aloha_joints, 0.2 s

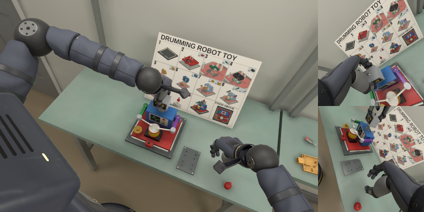R joints 117 86 -121 124 90 -53 -2, 427 -313 900, -6 -5 -100, 77 63 -7, 27, tips 15 26 125, 23 68 126, 6 68 125, -10 40 66, -22 39 60. L joints 112 9 -106 98 74 -76 95, 532 -53 970, -2 0 -100, -100 -3 2, 38, tips 16 -21 124, 24 -73 126, 7 -74 125, -10 -42 56, -22 -41 51. Torso joints 617. Base. Camera 65 -207 1591, 56 20 -80, 40 -92 5
[1.963, 0.156, -1.851, 1.710, 1.287, -1.318, 1.651, 0.40, 0.016, -0.021, 0.124, 0.024, -0.073, 0.126, 0.007, -0.074, 0.125, -0.010, -0.042, 0.056, -0.022, -0.041, 0.051, 2.042, 1.501, -2.109, 2.166, 1.578, -0.926, -0.036, 0.28, 0.015, 0.026, 0.125, 0.023, 0.068, 0.126, 0.006, 0.068, 0.125, -0.010, 0.040, 0.066, -0.022, 0.039, 0.060, 0.617, 0.000, 0.000, 0.000]

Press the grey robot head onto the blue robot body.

[1.946, 0.145, -1.861, 1.704, 1.263, -1.310, 1.674, 0.25, 0.018, -0.050, 0.115, 0.022, -0.057, 0.122, 0.006, -0.061, 0.121, -0.011, -0.042, 0.056, -0.021, -0.041, 0.051, 2.012, 1.560, -2.089, 2.059, 1.856, -0.982, -0.583, 0.29, 0.015, 0.026, 0.125, 0.023, 0.069, 0.125, 0.006, 0.068, 0.125, -0.010, 0.040, 0.066, -0.021, 0.039, 0.060, 0.617, 0.000, 0.000, 0.000]
